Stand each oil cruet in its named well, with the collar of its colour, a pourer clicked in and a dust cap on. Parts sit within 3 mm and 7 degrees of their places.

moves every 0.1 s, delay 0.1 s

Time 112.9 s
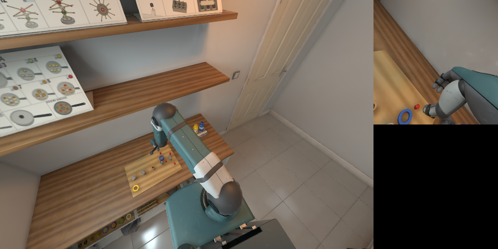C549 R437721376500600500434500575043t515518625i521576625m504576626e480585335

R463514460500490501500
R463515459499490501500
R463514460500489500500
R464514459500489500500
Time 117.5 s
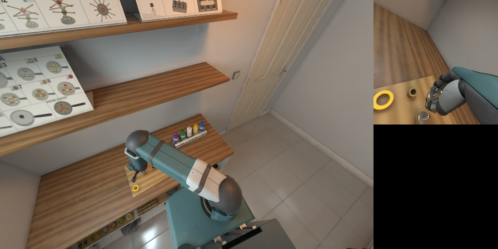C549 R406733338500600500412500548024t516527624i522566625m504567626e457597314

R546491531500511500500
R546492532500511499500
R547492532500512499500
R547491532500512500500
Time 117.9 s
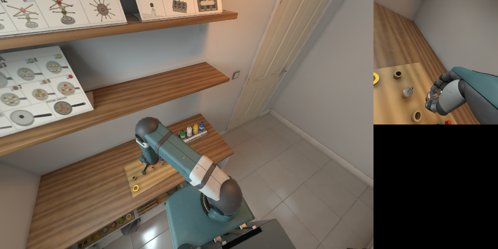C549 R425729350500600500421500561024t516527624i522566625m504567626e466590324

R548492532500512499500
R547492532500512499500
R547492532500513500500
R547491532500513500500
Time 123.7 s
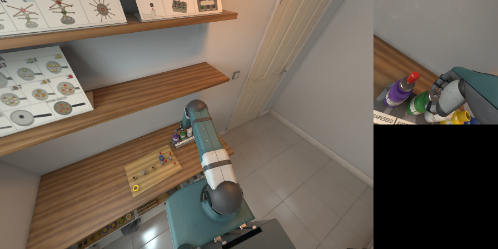C549 R490724426500600500477500597032t515524624i522570625m504571625e511596355

R500499500t500494500i499505500m501504500
R500492500t500497500
R500483500m500502500
R500470499
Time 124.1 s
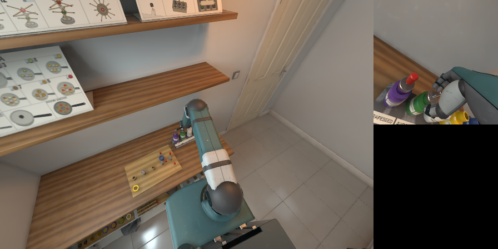C549 R490722426500600500477500597043t515518624i521576625m504576625e511595354

R498460496500499500500
R490462489500497500500
R482473480500496500500
R473488471499494500500
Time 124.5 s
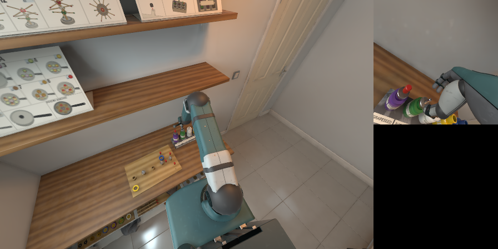C549 R487707423500600501474499597044t515518624i521577625m504576625e511583350

R466500464499492500500
R464509461500491500500
R464513461500491500500
R464515461499491500500
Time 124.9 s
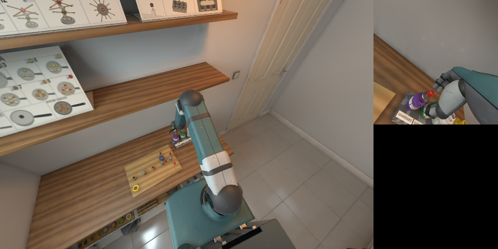C549 R473708408500600501463499593044t515518624i521577625m504576625e504577345

R464515461499490500500
R463515461500490500500
R463514460500490500500
R463514460500490500500
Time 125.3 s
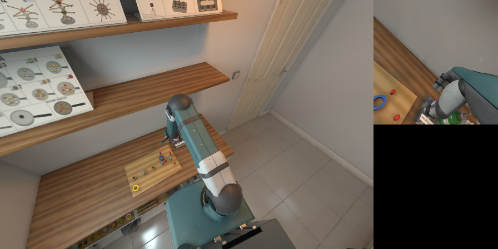C549 R458714392500600500450500587044t515518624i521577625m504576625e494579342

R464514460500490500500
R464514461500489500500
R463514461500489500500
R463514460500489500500
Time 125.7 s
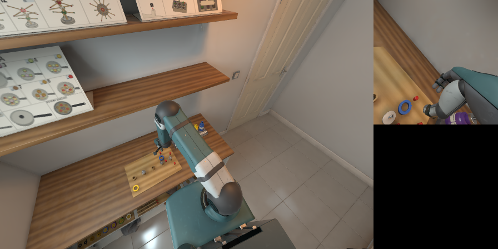C549 R444720376501600500437500577044t515518624i521577625m504576625e482583336

R464514460500489501500
R464514460500489501500
R464515460499489500500
R464516460499489500500
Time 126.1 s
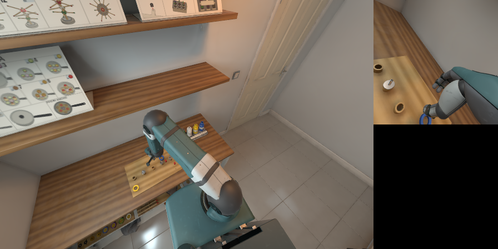C549 R429726359500600500425500566044t515518624i521577625m504576625e471588329

R465517461500490501500
R468522465500490501500
R473526470500492500500
R483524480500495500500
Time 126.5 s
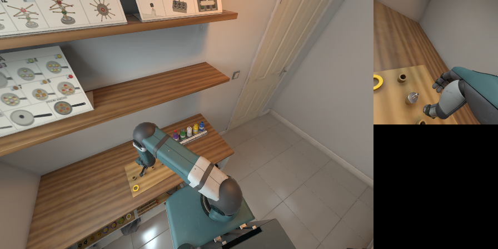C549 R415735345500600500416500554044t515518624i521577625m504576625e462596320

R493519490
R498511496
hold
hold
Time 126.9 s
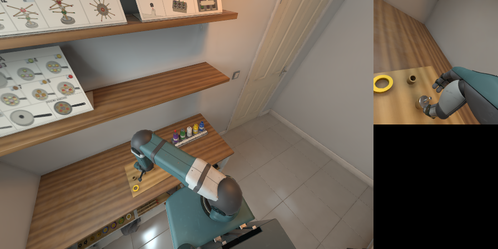C549 R412742340500600500414500551044t515518624i521577625m504576625e458604317

R500499500500500500500
hold
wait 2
R500506501
R501513501
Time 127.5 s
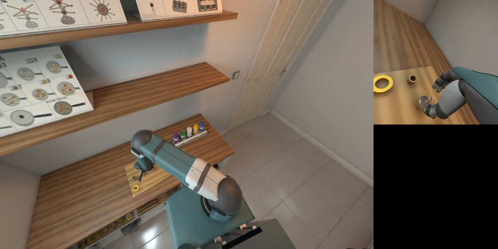C549 R412742341500600500414500551044t515518624i521577625m504576625e458604317

R501521501
R501524500
R501520500
R500513500
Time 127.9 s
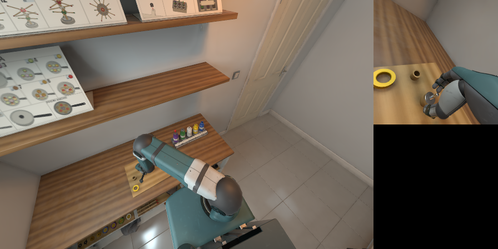C549 R412751341500600500414500551044t515518624i521577625m504576625e458611318

hold
hold
hold
hold
Rt500512500i500488500m500488500
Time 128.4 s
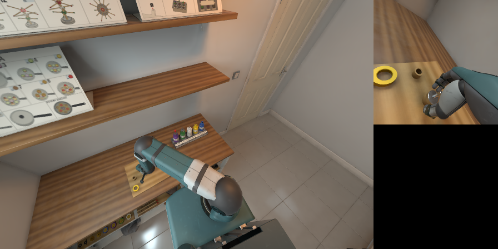C549 R412753341500600500414500551044t515518624i521577625m504576625e457615318

hold
Rt500512500i500488500m500488500
Rt500503499i500499499m500500499
Rt501509497i500496498m500499498
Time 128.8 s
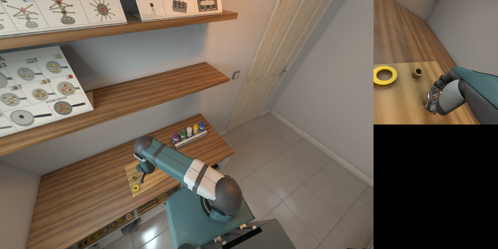C549 R412753341500600500414500551026t515525625i521567626m504566626e457615318

Rt501515495i500493497m500497497
Ri499491498
Rt501514497i499490498m500495499
hold
